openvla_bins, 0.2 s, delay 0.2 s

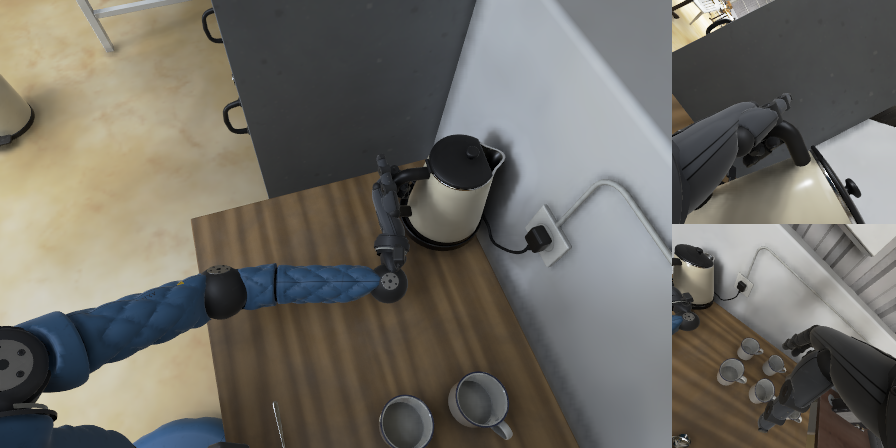R 44 263 413, 1 46 89, 96 -25 12, 96, tips 17 -13 122, 29 106 123, 6 107 125, -18 107 121. L 152 -102 837, 69 -72 7, 70 64 -32, 0, tips 66 -96 79, 24 -40 76, 6 -40 66, -13 -38 74. Camera 874, -1 -46 -89

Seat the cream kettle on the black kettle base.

128 128 128 128 128 128 255 128 128 128 128 128 128 128 128 128 128 128 128 128 126 128 128 128 128 0 128 128 128 128 128 128 128 128 128 128 128 128
